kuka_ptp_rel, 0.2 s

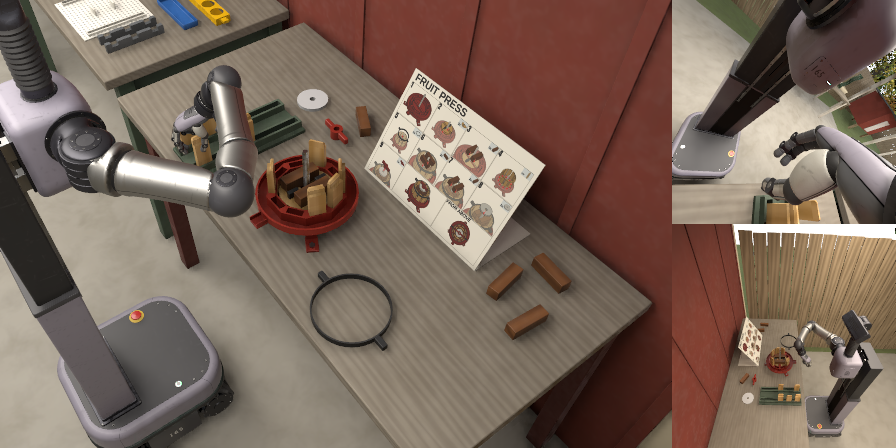R joints 87 58 97 125 -54 -85 -76, 303 -80 218, 3 -1 -100, -80 60 -3, 26, tips 12 20 105, 20 59 106, 5 58 105, -8 34 55. Torso joints 824. Base. Camera -82 -1151 1245, 38 52 -77, 81 -59 0

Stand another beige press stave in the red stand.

PTP_REL {A1 0.64, A2 -1.60, A3 -0.45, A4 -0.96, A5 -0.75, A6 3.85, A7 5.67}
GRIP(26.6)
